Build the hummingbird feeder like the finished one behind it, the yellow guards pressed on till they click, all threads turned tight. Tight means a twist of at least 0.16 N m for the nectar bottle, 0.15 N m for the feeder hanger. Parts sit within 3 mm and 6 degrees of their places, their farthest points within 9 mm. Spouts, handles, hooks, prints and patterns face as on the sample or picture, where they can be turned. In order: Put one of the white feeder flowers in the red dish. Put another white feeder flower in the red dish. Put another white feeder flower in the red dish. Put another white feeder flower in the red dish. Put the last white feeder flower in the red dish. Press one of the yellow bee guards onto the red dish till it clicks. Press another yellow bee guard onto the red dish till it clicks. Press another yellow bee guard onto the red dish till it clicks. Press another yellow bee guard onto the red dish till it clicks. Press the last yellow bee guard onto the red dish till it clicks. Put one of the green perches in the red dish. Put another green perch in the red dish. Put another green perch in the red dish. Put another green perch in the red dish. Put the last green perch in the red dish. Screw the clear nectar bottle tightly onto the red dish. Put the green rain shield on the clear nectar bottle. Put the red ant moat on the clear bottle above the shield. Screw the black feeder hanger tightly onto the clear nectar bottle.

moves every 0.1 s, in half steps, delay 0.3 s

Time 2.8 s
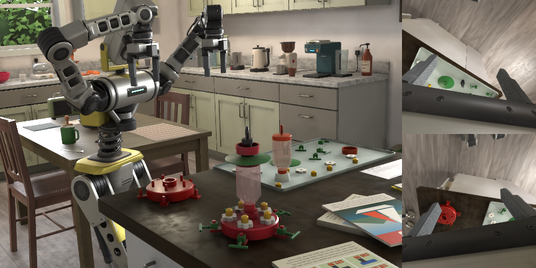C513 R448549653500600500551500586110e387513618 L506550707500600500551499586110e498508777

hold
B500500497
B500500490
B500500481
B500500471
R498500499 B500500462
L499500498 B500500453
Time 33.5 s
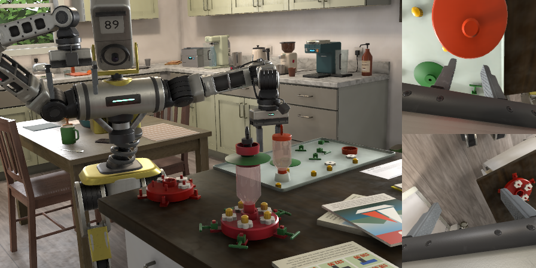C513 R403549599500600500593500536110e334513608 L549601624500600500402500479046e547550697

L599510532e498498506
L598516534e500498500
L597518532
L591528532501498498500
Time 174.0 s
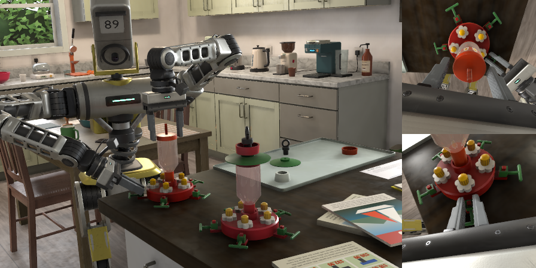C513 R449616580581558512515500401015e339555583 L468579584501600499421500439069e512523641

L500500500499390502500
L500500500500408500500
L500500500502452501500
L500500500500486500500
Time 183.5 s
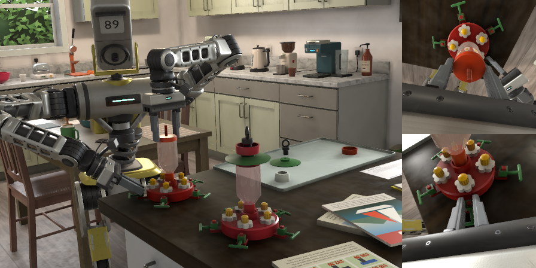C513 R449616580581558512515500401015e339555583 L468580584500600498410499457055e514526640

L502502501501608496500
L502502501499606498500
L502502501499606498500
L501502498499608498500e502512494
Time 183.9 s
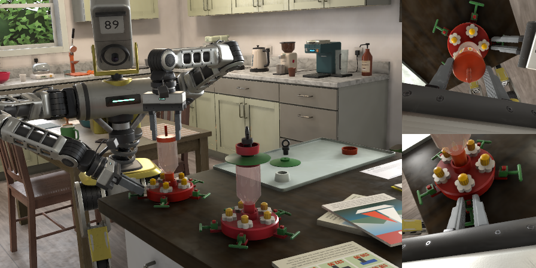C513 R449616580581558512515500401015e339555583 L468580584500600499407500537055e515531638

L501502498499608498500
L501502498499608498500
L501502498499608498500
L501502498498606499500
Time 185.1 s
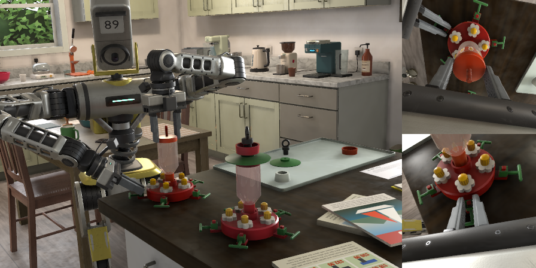C513 R449616580581557513515500401015e339555583 L468580584501600499595499532055e517541635

hold
hold
L499502502500502500518
hold
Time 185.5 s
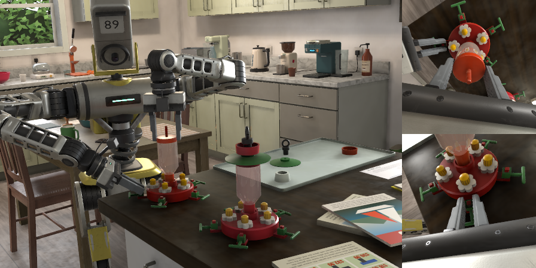C513 R449616581581558513515501401015e339556583 L468580583500600499600500492055e517542634

hold
hold
hold
hold
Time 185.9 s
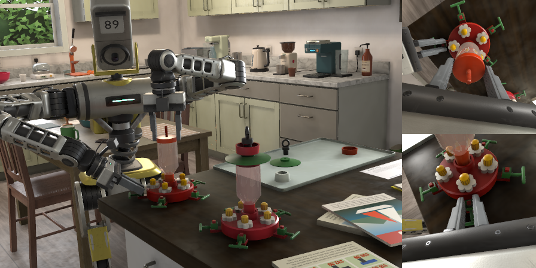C513 R449616581581558513516500401015e339556583 L468580583500600498600499492055e517542634

R501500498
hold
hold
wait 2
L502484501500494500500
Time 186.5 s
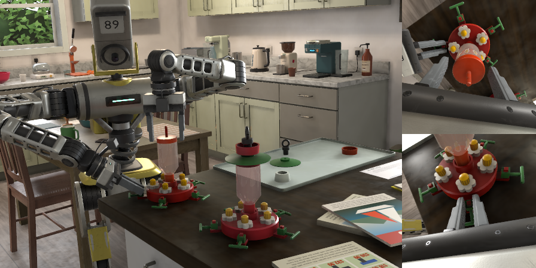C513 R449616580581558512515500401015e339556583 L468581584500600499600500491073e517542634

L505466504500488500468e498474508
L519460514500480500500e508458523
L536466526500474500500e522460536
L551486539500470500500
L561508546500466500500
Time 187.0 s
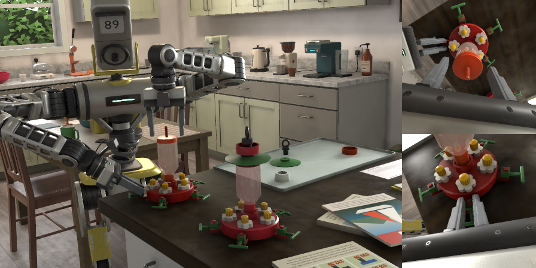C513 R449616580581558512515500401015e339555583 L469575585501600499600499500042e518537637

L574524554502460501500
L580530560502456501500
L583530563502452501500
L583530563500450500500
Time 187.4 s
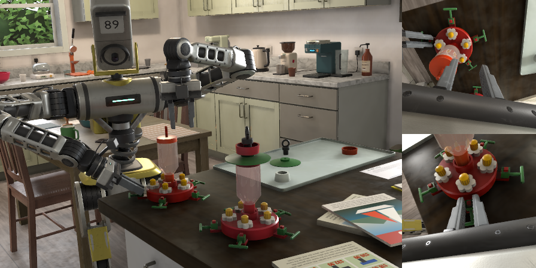C513 R449616580581558512515500401015e339555583 L483575595501600499597500526041e529537648

L582532561500448500500e546520589
L582532561502448501500
L582530561502446501500
L582532561500446500500
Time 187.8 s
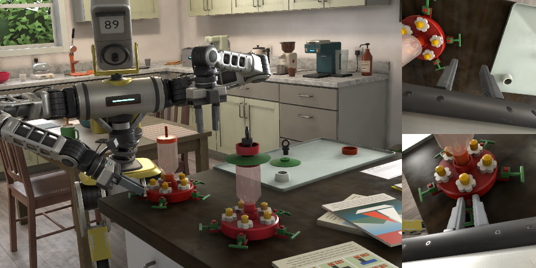C513 R449616580581558512515500401015e339555583 L501582608501600499580500560041e541542667

L582532561500448500500
L581532562502448501500
L582532561502446501500
L580532560501446498500
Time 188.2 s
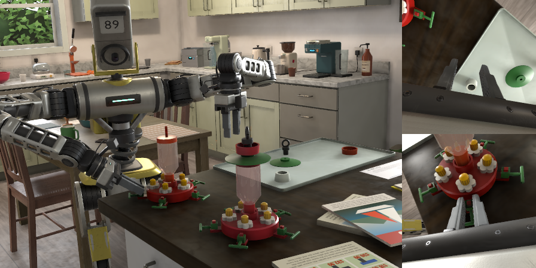C513 R449616580581558512515500401015e339555583 L519589622500600499549501587041e547550688

L580532560501446498500
L582532561500446500500
L582534559500446500500
L579538557502448501500
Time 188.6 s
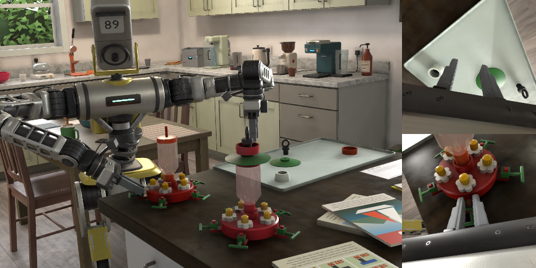C513 R449616580581558512515500401015e339555583 L537596635500600500510500600041e547557706

L572544553502450501500
L563550546501452498500
L541546529501464498500
L519536514500476500500
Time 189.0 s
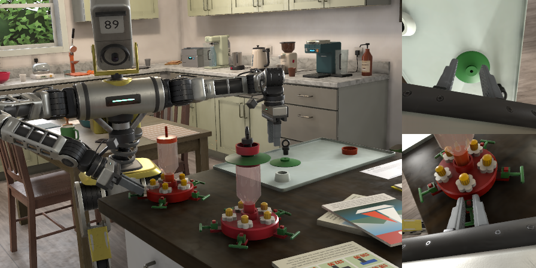C513 R449616580581558512515500401015e339555583 L555605648499600500470500595041e543562719

L507520504
hold
hold
hold
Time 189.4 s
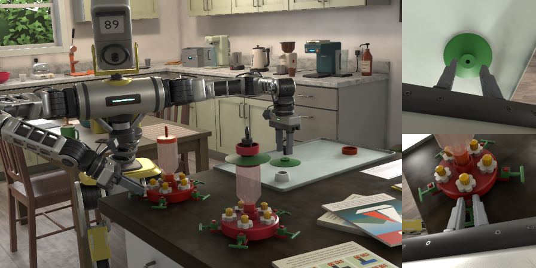C513 R449616580581558512515500401015e339555583 L561613653500600500451500587041e542563722

hold
hold
L499500498
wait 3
L501512498500498500500
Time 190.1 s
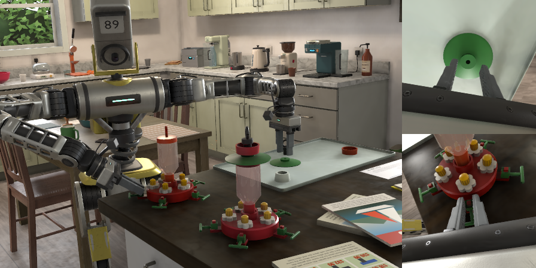C513 R449616580581558512515500401015e339555583 L560613652500600500452500588041e542563722

L501522498
L502526501
L502524501
L500514500
hold
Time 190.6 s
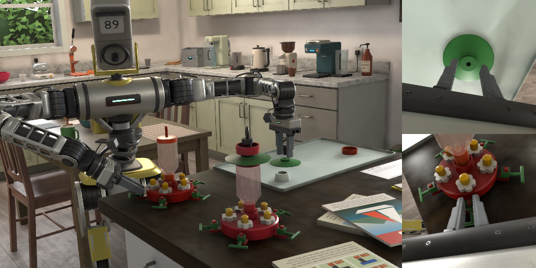C513 R449616580581558512515500401015e339555583 L560616652500600500451500587041e542563722

hold
L500500500500500500485
hold
hold
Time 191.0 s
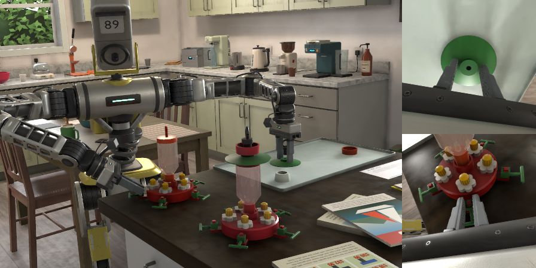C513 R449616580581558512515500401015e339555583 L560618652500600500451500587041e542563722

hold
L500500500500500500493
hold
L500500500500500500504
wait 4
L499484498
L495464494500498500500
L478444483500494500500
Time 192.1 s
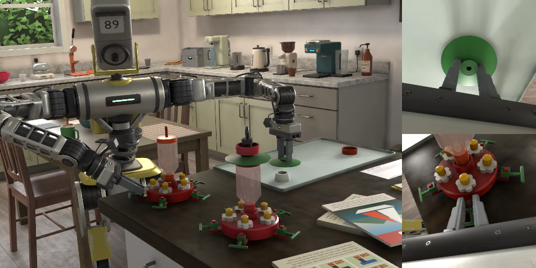C513 R449616580581558512515500401015e339555583 L560618652500600500451500587031e542563722

L459434471500490500500
L444432458500488500500
L434434450500488500500
L428440447502488501500
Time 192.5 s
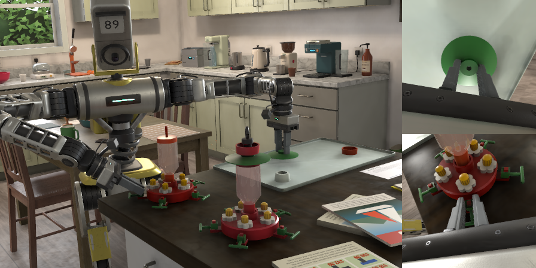C513 R449616580581558512515500401015e339555583 L556607648500600500447500585031e543562719

L427444444500488500500e514472435
L425448444499488502500e510464432
L423450443499488502500
L424452441500488500500
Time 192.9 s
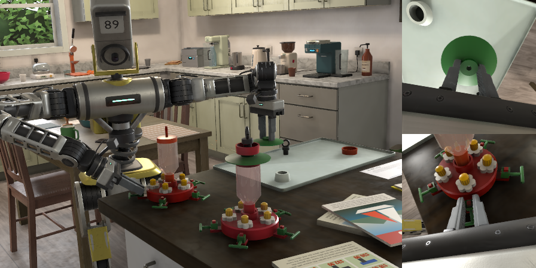C513 R449616580581558512515500401015e339555583 L540594637501600500440500580031e547558706

L422454441500488500500
L422456441499488502500
L422456441499488502500
L422456441500488500500
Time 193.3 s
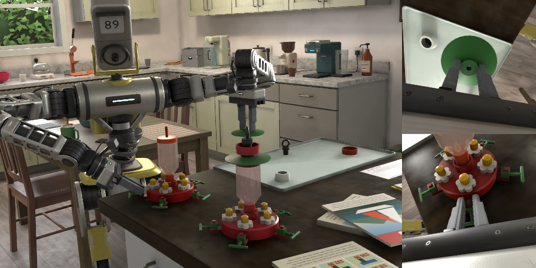C513 R449616580581558512515500401015e339555583 L523583624501600500433500574031e547549689

L420458440500488500500e466454419
L420460440499488502500e459452423
L420460440499488502500
L421464438498488499500
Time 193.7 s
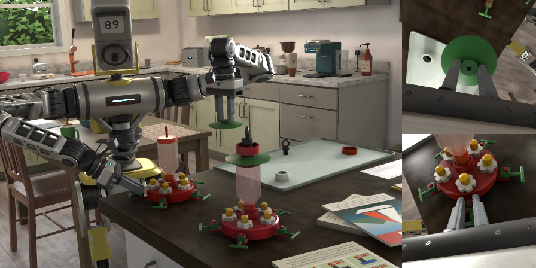C513 R449616580581558512515500401015e339555583 L506573611500600501426500567031e541540670

L419466438498488499500
L417470437499488502500
L419476438499488502500
L422488441498490499500
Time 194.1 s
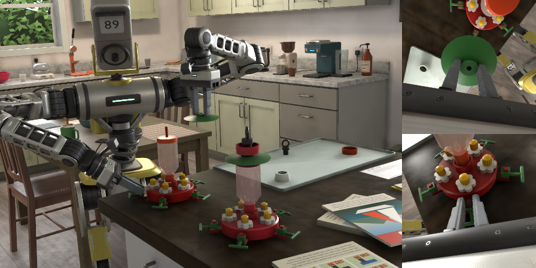C513 R449616580581558512515500401015e339555583 L488565597500600500420500560031e529531653

L428502447498490499500
L452518465500492500500
L478528483500496500500
L495520494
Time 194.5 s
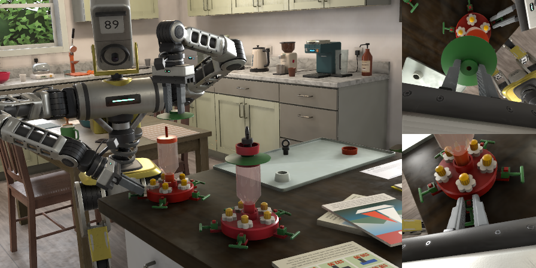C513 R449616580581558512515500401015e339555583 L470562584500600500415500553031e514528639

hold
hold
hold
hold
